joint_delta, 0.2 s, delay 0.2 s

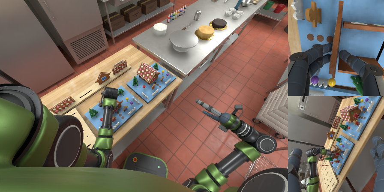R joints 38 -12 128 112 -101 92, 417 -192 1247, 57 74 -36, 22 -56 -80, 126, tips 0 -75 146, 12 74 147, -12 74 147. L joints 13 -8 110 -26 -78 -133, 426 342 955, -5 -8 -100, 48 87 -9, 11, tips 0 15 145, 12 -13 146, -12 -14 147. Torso joints 783. Base. Camera 98 18 1773, 50 13 -86, 26 -97 0

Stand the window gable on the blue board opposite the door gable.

Rt500500500 L500500500500500500504t500503500i500496500m500497500 B500500500
